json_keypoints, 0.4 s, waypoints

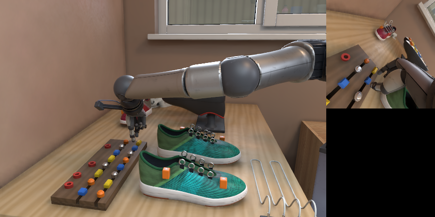R 369 -540 66, -1 0 -100, -81 -58 1, 14, tips 12 21 104, 13 58 105, 5 37 63, -9 34 56. Base. Camera 855 112 382, -66 -70 -27, -73 68 0
{"arm": {"points": [370.3, -540.1, 186.2, 383.2, -530.1, 66.0, 355.3, -550.2, 66.3], "thumb": [12.3, 20.5, 104.5], "index": [12.7, 58.3, 105.4], "middle": [5.3, 36.6, 62.7], "ring": [-8.5, 34.1, 55.8]}, "base": [0.0, 0.0, 0.000]}

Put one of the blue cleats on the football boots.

{"arm": {"points": [368.9, -540.0, 155.5, 383.2, -530.1, 35.5, 355.1, -549.8, 35.4], "thumb": [12.3, 20.3, 104.9], "index": [12.8, 58.2, 105.9], "middle": [5.3, 36.5, 62.8], "ring": [-8.5, 34.1, 55.9]}, "base": [0.2, 0.1, 0.001]}
